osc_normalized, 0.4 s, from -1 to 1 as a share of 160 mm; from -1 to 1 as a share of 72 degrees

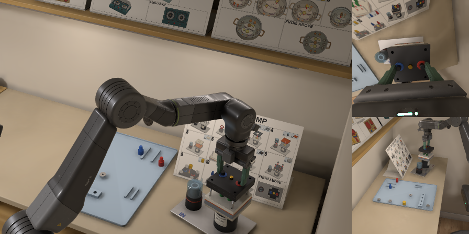R 466 -475 227, 0 0 -100, -44 -90 0, 77. Base. Camera -711 -540 1219, 81 17 -56, 23 -97 4

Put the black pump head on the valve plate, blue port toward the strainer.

[-0.004, -0.002, -0.037, 0.000, 0.000, 0.000, -0.22, 0.000, 0.000, 0.000]
